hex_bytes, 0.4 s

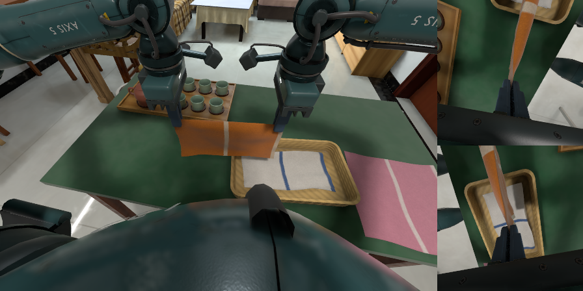R 132 279 276, 0 100 0, 7 0 100, 3. L -93 277 290, 0 100 0, -7 0 -100, 3. Base. Head 12 52. Camera 456, 0 79 62, 100 0 0

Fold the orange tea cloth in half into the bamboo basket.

5416CD815800800800F35AB694181C800800800F4F800800800800800
